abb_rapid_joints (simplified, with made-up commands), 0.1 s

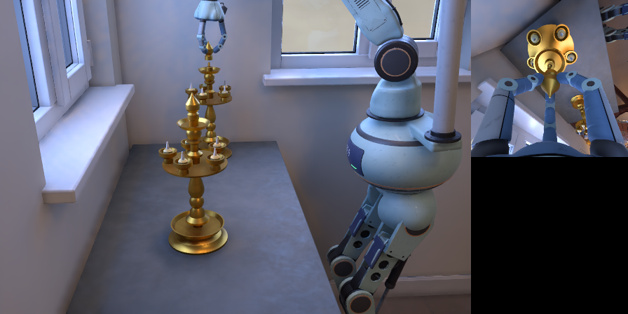R joints 23 26 73 5 73 -143, 531 -209 374, 6 2 -100, -48 88 -1, 26, tips 0 -19 146, 19 11 146, -18 12 146. Torso joints 308. Base. Camera 525 1345 648, -5 -92 -39, -100 5 -1
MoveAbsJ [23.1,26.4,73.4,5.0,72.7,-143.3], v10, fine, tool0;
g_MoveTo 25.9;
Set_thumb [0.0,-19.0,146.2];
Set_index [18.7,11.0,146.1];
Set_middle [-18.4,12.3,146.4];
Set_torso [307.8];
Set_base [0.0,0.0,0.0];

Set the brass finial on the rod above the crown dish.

MoveAbsJ [23.8,26.7,72.8,5.6,73.2,-144.1], v40, fine, tool0;
g_MoveTo 11.1;
Set_thumb [1.0,-7.2,141.2];
Set_index [5.5,4.7,140.0];
Set_middle [-1.7,2.0,137.4];
